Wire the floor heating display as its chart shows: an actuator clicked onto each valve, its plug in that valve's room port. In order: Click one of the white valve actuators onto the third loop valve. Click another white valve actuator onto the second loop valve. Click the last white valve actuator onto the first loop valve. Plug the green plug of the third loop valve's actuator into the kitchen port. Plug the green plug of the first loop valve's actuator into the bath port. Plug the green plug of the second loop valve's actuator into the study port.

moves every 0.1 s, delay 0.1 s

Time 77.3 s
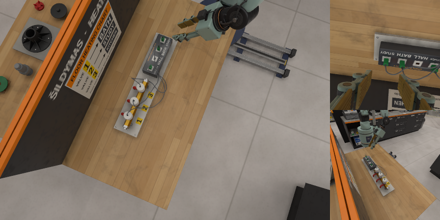C582 R515730383441576525462500408060e581558409

done
